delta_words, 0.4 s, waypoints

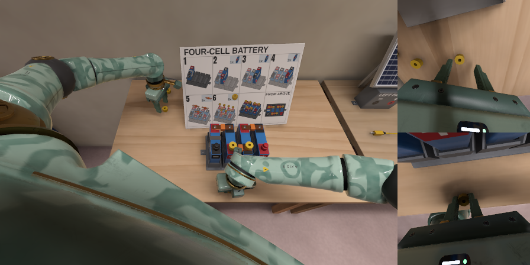R 112 629 155, 1 100 1, 99 -1 11, 24. L -163 596 512, -1 100 0, -37 0 -93, 52. Base. Camera 648, 0 85 53, 100 0 0

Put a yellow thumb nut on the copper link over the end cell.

R right 8 up 57 away 12 cw 3 close 24 B500500500
